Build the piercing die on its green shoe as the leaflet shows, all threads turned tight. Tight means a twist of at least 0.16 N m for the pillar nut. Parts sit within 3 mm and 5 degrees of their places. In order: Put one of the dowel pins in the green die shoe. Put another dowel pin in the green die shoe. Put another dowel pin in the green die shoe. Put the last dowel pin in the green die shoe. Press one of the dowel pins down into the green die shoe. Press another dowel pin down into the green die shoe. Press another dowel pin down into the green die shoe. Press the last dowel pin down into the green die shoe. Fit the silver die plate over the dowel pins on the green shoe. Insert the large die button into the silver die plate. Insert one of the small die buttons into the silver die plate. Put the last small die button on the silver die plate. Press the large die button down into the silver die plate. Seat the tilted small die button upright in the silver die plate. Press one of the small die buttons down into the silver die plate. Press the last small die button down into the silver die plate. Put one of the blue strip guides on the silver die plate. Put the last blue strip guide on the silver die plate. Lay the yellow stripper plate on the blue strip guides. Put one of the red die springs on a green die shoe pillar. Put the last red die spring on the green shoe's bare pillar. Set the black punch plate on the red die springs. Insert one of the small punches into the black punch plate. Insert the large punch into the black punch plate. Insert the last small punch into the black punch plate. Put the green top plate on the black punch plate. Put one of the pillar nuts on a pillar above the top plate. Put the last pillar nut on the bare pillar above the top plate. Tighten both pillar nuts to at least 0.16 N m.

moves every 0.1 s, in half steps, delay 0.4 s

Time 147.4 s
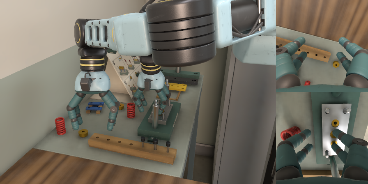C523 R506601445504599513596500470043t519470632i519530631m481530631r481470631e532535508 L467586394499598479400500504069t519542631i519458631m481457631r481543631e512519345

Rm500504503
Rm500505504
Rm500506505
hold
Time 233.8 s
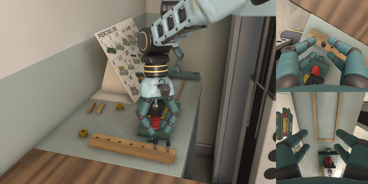C523 R524586508500600500596500472057t518463631i519536631m481536630r481463631e533515582 L507591397504598480402500481023t519520631i519481631m481480631r481520631e543498355

hold
Lt500495500i500504500m500504500r500496500
hold
Lt500495500i500504500m500504500r500496500
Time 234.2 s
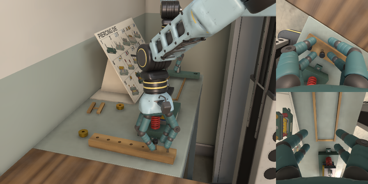C523 R524586508500600500596500472057t518463631i519536631m481536630r481463631e533515582 L507600394505598480403500476023t519520631i519481631m481480631r481520631e542500356

Lt500495500i500504500m500504500r500496500
Li500504500m500504500r500496500
Lt500499500i500501500m500501500r500499500
Lt500497498i500505498m500505498r500495498
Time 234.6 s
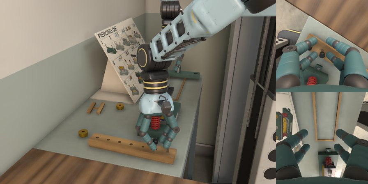C523 R524586508500600500596500472057t518463631i519536631m481536630r481463631e533515582 L507600394505598480403500476016t519516631i519484631m481483631r481517631e542500356

Lt500496498i500507497m500507497r500493497
L502492502t500496498m500508497r500492497e496492501
L502480502m500507498
L500456502t500499500
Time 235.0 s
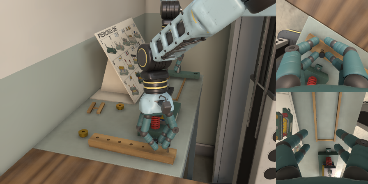C523 R524586508500600500596500472057t518463631i519536631m481536630r481463631e533515582 L507600394505598480403500476009t519512631i519487631m481486631r481514631e542500356

L503426504
L506394523
L510370551
L516364589
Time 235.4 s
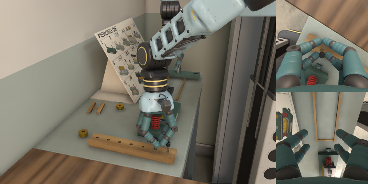C523 R524586508500600500596500472057t518463631i519536631m481536630r481463631e533515582 L507598394505598480403500476000t519508629i519493628m481487630r481513630e542499356

L519376621e440470530
L523402646e401472556
L526432664e374478589
L528476666
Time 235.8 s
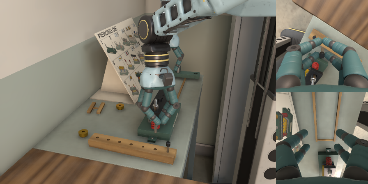C523 R524586508500600500596500472057t518463631i519536631m481536630r481463631e533515582 L508581398504598480403500476000t519508629i519493628m481487631r481513630e546495354

L529524657
L525562624
L519580580
L510570539
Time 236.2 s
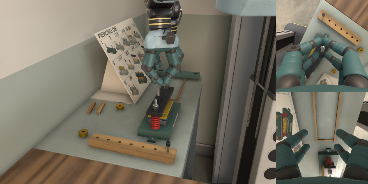C523 R524586508500600500596500472057t518463631i519536631m481536630r481463631e533515582 L511566421504598480403499477000t519508629i519493628m481487631r481513630e534490361

L506546513
hold
hold
L502500502
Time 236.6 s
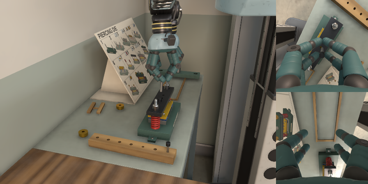C523 R524586508500600500596500472057t518463631i519536631m481536630r481463631e533515582 L514575441505598479403500476000t519508629i519493628m481487631r481513630e517495379

hold
hold
hold
hold
L504500499
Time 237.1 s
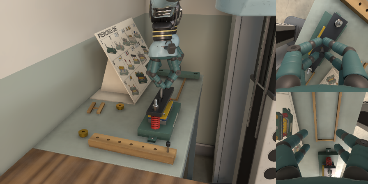C523 R524586508500600500596500472057t518463631i519536631m481536630r481463631e533515582 L514579441505598480403500476000t519508629i519493628m481487631r481513630e516499381

L504502499
L504504499
L504506499
L502506500
L502506500
L502504500
hold
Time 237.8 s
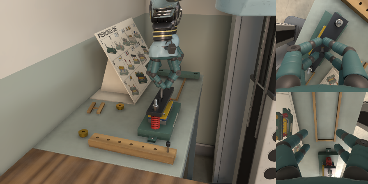C523 R524586508500600500596500472057t518463631i519536631m481536630r481463631e533515582 L515579442505598480403500477000t519508629i519493628m481487631r481513630e516499381

hold
hold
L502516500
L502530498
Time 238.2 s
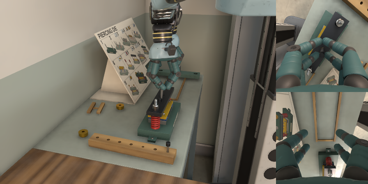C523 R524586508500600500596500472057t518463631i519536631m481536630r481463631e533515582 L515580442505598480403500477000t519508629i519493628m481487631r481513630e516499381

L502540498
L502538500e497514509
L502526500e497508509
hold
L502504500
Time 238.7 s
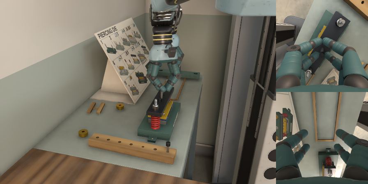C523 R524586508500600500596500472057t518463631i519536631m481536630r481463631e533515582 L515582442505598480403500476000t519508629i519493628m481487631r481513630e516501382

hold
hold
hold
Lt500501500i500501500m500506498r500494498
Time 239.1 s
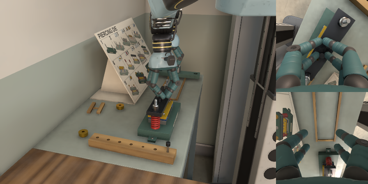C523 R524586508500600500596500472057t518463631i519536631m481536630r481463631e533515582 L515588441505598480403500476000t519508629i519493628m481487631r481513630e516502383

Lt500505501i500495501m500501499r500499499
Lt500509501i500490502m500496500r500504500
Lt500509502i500489503m500494501r500506501
Li500492502m500494501
Lm500497501
L505484493500502502500m500499500
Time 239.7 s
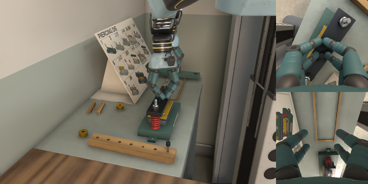C523 R524586508500600500596500472057t518463631i519536631m481536631r481463631e533515582 L515588441505598480403500477001t519509629i519492629m481487631r481513630e516503383

L511456482500508502500t500501500
L522444448500518500500
L537456403500528500500
L539482364500538500500
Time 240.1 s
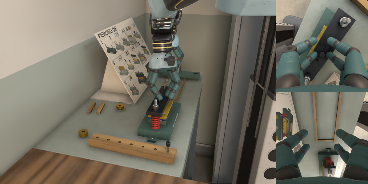C523 R524586508500600500596500472057t518463631i519536631m481536630r481463631e533515582 L515588441505598480403500477020t519518631i519482631m481481631r481519631e516503383

L532508343500542500500
L511530338500544500500e650496387
L489548340498546498500e650506410
L471560353496544499500
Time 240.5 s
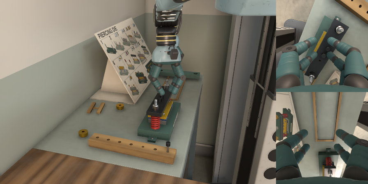C523 R524586508500600500596500472057t518463631i519536631m481536630r481463631e533515582 L517581435503598480401499484021t519519631i519481631m481481631r481519631e520498375

L460570373496540501500
L463574407496530501500e537516488
L477572445e502520502
L490556477
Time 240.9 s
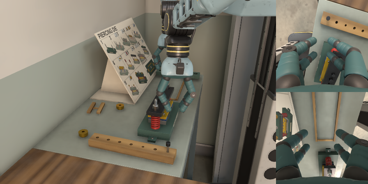C523 R524586508500600500596500472057t518463631i519536631m481536630r481463631e533515582 L520584409498598481400499509022t519519631i519481631m481481631r481519631e543496355

L499534494
hold
hold
hold
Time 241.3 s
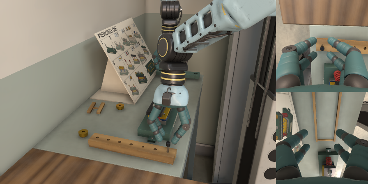C523 R524586508500600500596500472057t518463631i519536631m481536630r481463631e533515582 L514596392495598481404500527022t519519631i519481631m481481631r481519631e553498351

Lt500494500i500505500m500505500r500495500
hold
Lt500494500i500505500m500505500r500495500
Lt500498500i500501500m500501500r500499500
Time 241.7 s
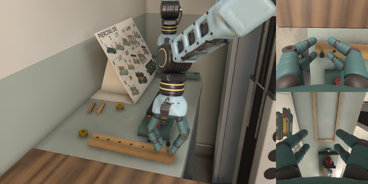C523 R524586508500600500596500472057t518463631i519536631m481536630r481463631e533515582 L513600391494598480404500528022t519519631i519481631m481481631r481519631e551499352

Lt500495498i500506498m500507498r500493498
Lt500498500i500503500m500503500r500497500
L502496502t500497499i500504499m500505499r500495499
L502486502t500496499i500506498m500508497r500492497
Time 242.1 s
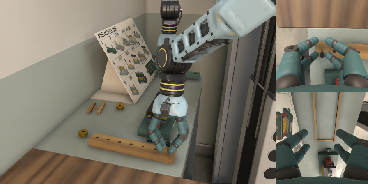C523 R524586508500600500596500472057t518463631i519536631m481536630r481463631e533515582 L513600391494598480404500528012t519513631i519486631m481486631r481515631e551499352

L502470502t500501501i500499501m500502500r500498500
L502444502t500502501i500498501r500498500
L501418506t500503501
L501392532m500503499r500497499
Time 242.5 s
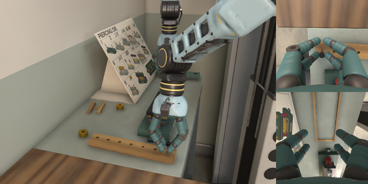C523 R524586508500600500596500472057t518463631i519536631m481536630r481463631e533515582 L513600391494598480404500528004t519510631i519489631m481487631r481513631e551499352

L502376562
L503380597r500496499
L503392623m500504499e412486530
L504414643e371488557
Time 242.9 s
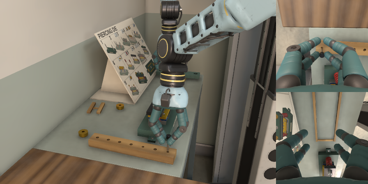C523 R524586508500600500596500472057t518463631i519536631m481536630r481463631e533515582 L513593391494598480404500528005t519510631i519490631m481487632r481513632e555497351

L504434655m500504498e351490580
L505460663m500505498r500495498e343496608
L506486665
L506524653502500500500
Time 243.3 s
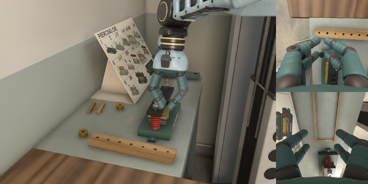C523 R524586508500600500596500472057t518463631i519536631m481536630r481463631e533515582 L513573404494598480404499528006t519511631i519489631m481487632r481512632e551494352

L506556631m500505498r500495498
L506574590
L506576550
L505554519m500506498r500494498
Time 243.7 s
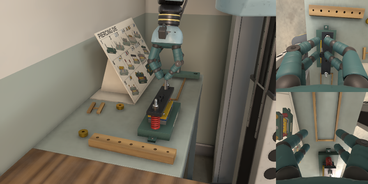C523 R524586508500600500596500472057t518463631i519536631m481536630r481463631e533515582 L513565429494598479404500528006t519511631i519489631m481488632r481512632e526494367

hold
hold
Lr500494497
hold
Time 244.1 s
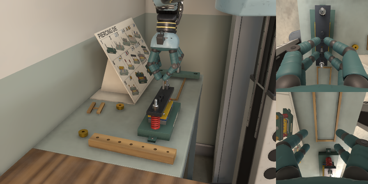C523 R524586508500600500596500472057t518463631i519536631m481536630r481463631e533515582 L514575447494598479404500528006t519511631i519489631m481488631r481512632e515501384

Lm500507497r500493497
L502500500
hold
hold
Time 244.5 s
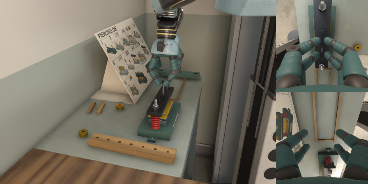C523 R524586508500600500596500472057t518463631i519536631m481536630r481463631e533515582 L514579447494598480404500528006t519511631i519489631m481488631r481512631e515503385

L504502497m500507497
L504504497m500508497
L504506497r500492497
L502508500
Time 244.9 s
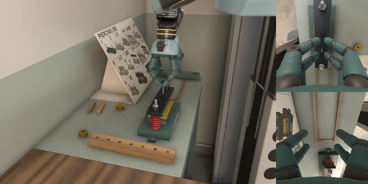C523 R524586508500600500596500472057t518463631i519536631m481536630r481463631e533515582 L514579448494598480404500528006t519511631i519489631m481488631r481512631e515503385

hold
L502504500
hold
Lm500509497
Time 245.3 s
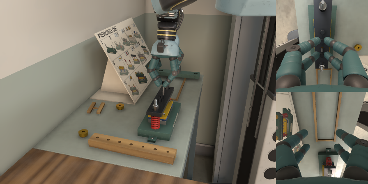C523 R524586508500600500596500472057t518463631i519536631m481536630r481463631e533515582 L514580447494598480404500528006t519511631i519489631m481488631r481512631e515504385

hold
Lr500491497
hold
L502510500
L502524500m500509497r500491497
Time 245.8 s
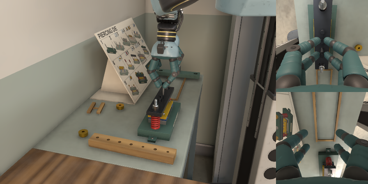C523 R524586508500600500596500472057t518463631i519536631m481536630r481463631e533515582 L514581447494598480404500528006t519511631i519489631m481488631r481512631e515504385

L502536500
L502540500
L502532500r500490497
hold
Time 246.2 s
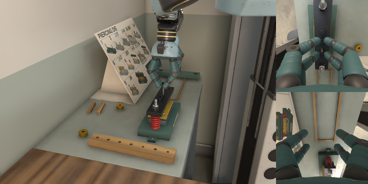C523 R524586508500600500596500472057t518463631i519536631m481536630r481463631e533515582 L514581447494598480404500528006t519511631i519489631m481488631r481512631e515504385

Lm500510496
Lr500490496
hold
hold
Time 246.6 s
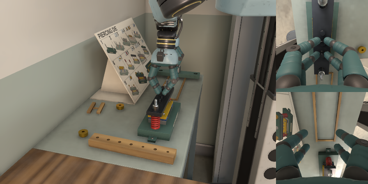C523 R524586508500600500596500472057t518463631i519536631m481536630r481463631e533515582 L514587447494598480404500528006t519511631i519489631m481488632r481512632e515507387

Re492488499 Lm500511496
Re475466494
Re458438490 Lm500511495r500490495
Re446418480
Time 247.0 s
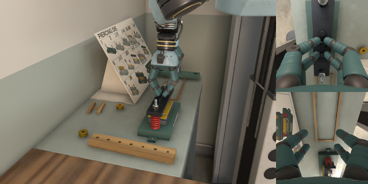C523 R524586508500600500596500472057t518463631i519536631m481536630r481463631e533515582 L514588447494598480404500528006t519511631i519489631m481488632r481512632e515508387

Re445412470
Re445406462
Re446398452 Lr500489495
Re448396439 Le500500500
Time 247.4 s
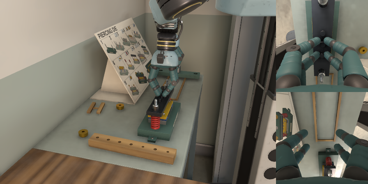C523 R524586508500600500596500472057t518463631i519536631m481536630r481463631e530511581 L514588447494598480404500528006t519511631i519489631m481488632r481512632e515508387

Re454396426
Re460394413 Lm500511495
Re471412418
hold
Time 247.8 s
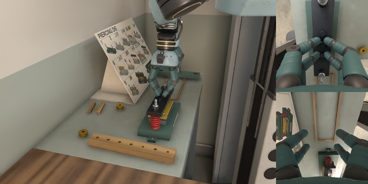C523 R524586508500600500596500472057t518463631i519536631m481536631r481463631e521496576 L514588447494598480404500528006t519511631i519489631m481489631r481512631e515508387

hold
R502500502 Lr500488495
hold
Lm500512495
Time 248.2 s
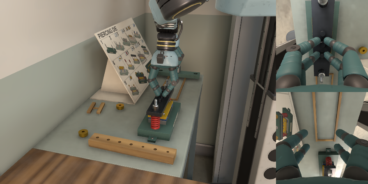C523 R524586508500600500596500472057t518463631i519536631m481536631r481463631e514479563 L514588447494598480404500528006t519511631i519489631m481489631r481512631e515508387

hold
hold
hold
L502500500
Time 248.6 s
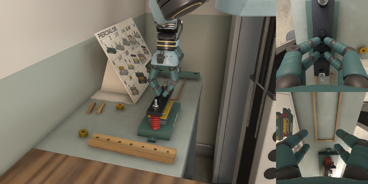C523 R524586508500600500596500472057t518463631i519536631m481536631r481463631e513476560 L514588447494598480404500528006t519511631i519489631m481489631r481512631e515508387

hold
R508500515500486500500e507504517 Lt500509500i500491500m500502497r500497497
R519504546500456500500e525516559 Lm500501497r500499497
R533508580500422500500e561544620 L497486496m500499497r500500497
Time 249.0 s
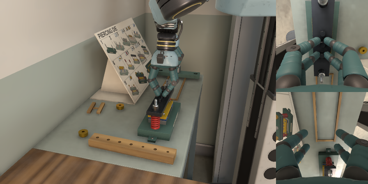C523 R524586508500600500596500472057t518463631i519536631m481536631r481463631e513476560 L514588447494598480404500528006t519511631i519489631m481489631r481512631e515508387

R544512611500394500500e614572670 L492462489502500500500m500499498r500501498e503472479
R550516628500380500500 L473446470504498499500m500497499r500502499
R556520637500372502500 L448448439508496497500m500496501r500504501
R556524635500370502500 L421464407510492496500m500495502r500506502
R557530629502370502500 L405482387512492496500m500495502r500506502
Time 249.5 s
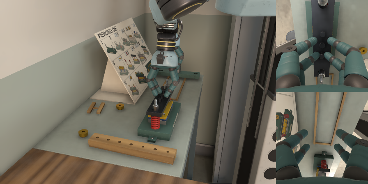C523 R526586514500600500600500491057t518463631i519536631m481536631r481463631e517478568 L514588447494598481404500528022t519519631i519482631m481487629r481513629e515507386

R551536618502380502500 L398498378512492498500r500504502
R539544593504402501500e630514518 L396508377512492498500m500498501
R524542565502432502500e559502505 L394516379512492498500
R511530535502462500500 L394520381512492498500
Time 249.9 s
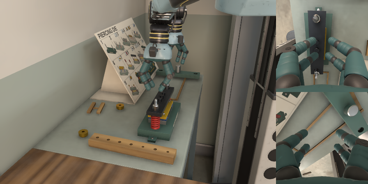C523 R534589535500600499582501558057t518463631i519536631m481536631r481463631e548491597 L507580439496599484403500526024t519520631i519480631m481483629r481516629e520501376

L399524382510492500500
L405524387510492500500
L418522402508494501500
L435518421508494501500
